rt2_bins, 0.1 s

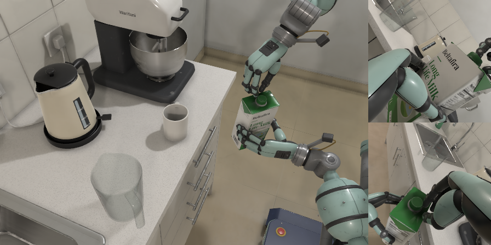R 492 44 205, 2 1 -100, 59 81 2, 9, tips 15 37 123, 24 62 126, 5 61 124, -10 40 64. L 478 60 94, 74 -67 6, -67 -74 -1, 86, tips 17 3 125, 19 -100 125, 4 -95 127, -13 -95 124. Camera 412 740 761, 28 -64 -71, -92 -40 0

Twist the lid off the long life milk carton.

0 128 129 131 128 128 115 130 128 128 128 127 132 127 128 131 128 128 128 128 128 128 128 128 129 129 69 128 128 128 128 128 128 128 128 128 128 128 128
